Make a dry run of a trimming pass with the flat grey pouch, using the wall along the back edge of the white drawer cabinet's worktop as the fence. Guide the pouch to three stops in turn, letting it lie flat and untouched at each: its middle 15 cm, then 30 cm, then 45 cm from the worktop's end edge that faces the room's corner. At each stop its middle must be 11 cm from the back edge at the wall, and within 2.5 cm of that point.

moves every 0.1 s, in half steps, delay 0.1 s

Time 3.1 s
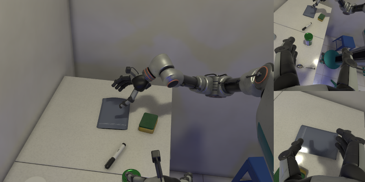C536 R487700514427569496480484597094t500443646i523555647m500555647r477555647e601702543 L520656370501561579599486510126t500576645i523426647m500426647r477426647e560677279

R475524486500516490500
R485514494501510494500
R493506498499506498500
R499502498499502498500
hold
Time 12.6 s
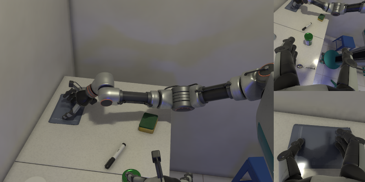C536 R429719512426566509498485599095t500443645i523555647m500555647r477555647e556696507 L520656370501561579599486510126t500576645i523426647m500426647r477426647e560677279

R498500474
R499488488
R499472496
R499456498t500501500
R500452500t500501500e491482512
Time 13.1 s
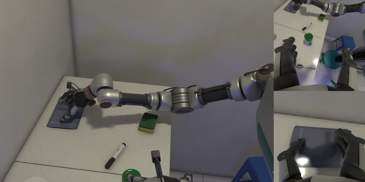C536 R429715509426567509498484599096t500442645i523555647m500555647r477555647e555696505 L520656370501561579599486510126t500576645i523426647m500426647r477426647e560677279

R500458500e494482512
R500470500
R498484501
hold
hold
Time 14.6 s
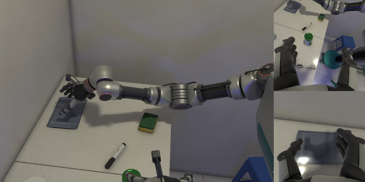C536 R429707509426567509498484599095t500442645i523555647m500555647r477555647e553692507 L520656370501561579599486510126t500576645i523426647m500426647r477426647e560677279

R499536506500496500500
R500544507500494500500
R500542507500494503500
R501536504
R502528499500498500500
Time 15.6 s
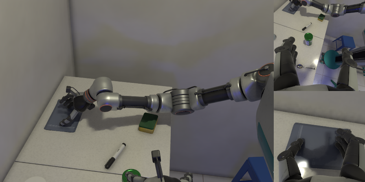C536 R428719501425566507495485599095t500443645i523555647m500555647r477555647e554697502 L520656370501561579599486510126t500576645i523426647m500426647r477426647e560677279

R493500413500502500500e487502455
R492500409500504500500e485502446
R493500410500504500500e485498446
R494500425
R494500442500502500500
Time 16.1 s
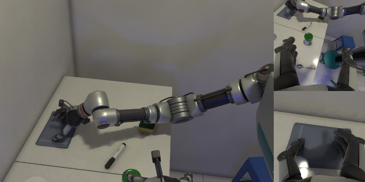C536 R426719480425566508497485599095t500443645i523555647m500555647r477555647e551697491 L520656370501561579599486510126t500576645i523426647m500426647r477426647e560677279

R496502461
R499502476
R499500488
hold
hold
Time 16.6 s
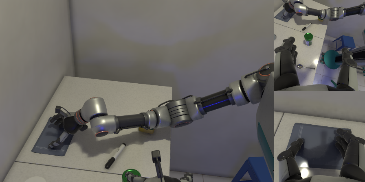C536 R425719472426566509498485599095t500443645i523555647m500555647r477555647e549696484 L520656370501561579599486510126t500576645i523426647m500426647r477426647e560677279

hold
hold
R500486500t500495500i500506500m500506500r500506500
R500466500t500489500i500511500m500511500r500511500
R504446502500500497500t500487500i500511500m500511500r500511500
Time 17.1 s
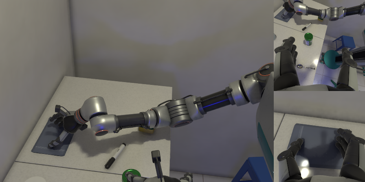C536 R425717472425566509498485599100t500441645i523558647m500558647r477558647e549696484 L520656370501561579599486510126t500576645i523426647m500426647r477426647e560677279

R511430502t500489501i500512500m500512500r500512500
R532426506500500497500i500509500m500509500r500509500e499494526
R557432513499502496500t500497501
R574444519499500496500t500496500i500502500m500502500r500502500
R584456522501500494500t500496499
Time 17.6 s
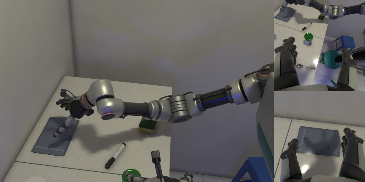C536 R436697474427568509498485599126t500427646i523574647m500574647r477574647e551696491 L520656370501561579599486510126t500576645i523426647m500426647r477426647e560677279

R588466521501500494500e530528537
R588468521499500496500e530524537
R580474517498500494500e524520529
R566480515
R547486513
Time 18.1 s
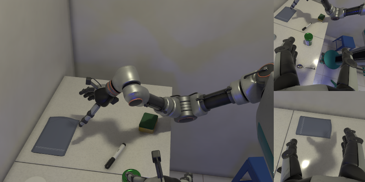C536 R458689479429570508497486599126t500425645i523574647m500574647r477574647e558703499 L520656370501561579599486510126t500576645i523426647m500426647r477426647e560677279

R530490507
R515498504502502496500
hold
R500500500499500498500
hold
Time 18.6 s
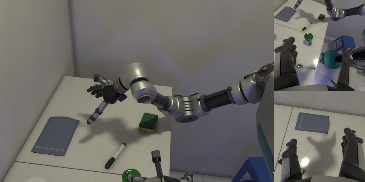C536 R463687480430571509498486599126t500424645i523574647m500574647r477574647e560704501 L520656370501561579599486510126t500576645i523426647m500426647r477426647e560677279

hold
hold
hold
hold
hold
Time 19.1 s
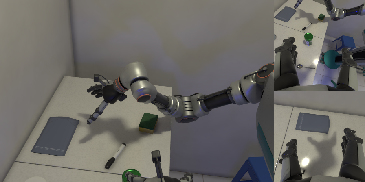C536 R463687480431571509498486599126t500424645i523574647m500574647r477574647e560704501 L520656370501561579599486510126t500576645i523426647m500426647r477426647e560677279

hold
hold
hold
hold
hold
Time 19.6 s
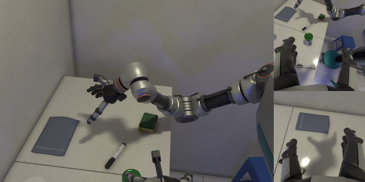C536 R463687480431571509498486599126t500424645i523574647m500574647r477574647e560704501 L520656370501561579599486510126t500576645i523426647m500426647r477426647e560677279

hold
hold
hold
hold
hold
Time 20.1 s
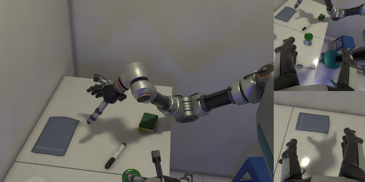C536 R463687480431571509498486599126t500424645i523574647m500574647r477574647e560704501 L520656370501561579599486510126t500576645i523426647m500426647r477426647e560677279

done
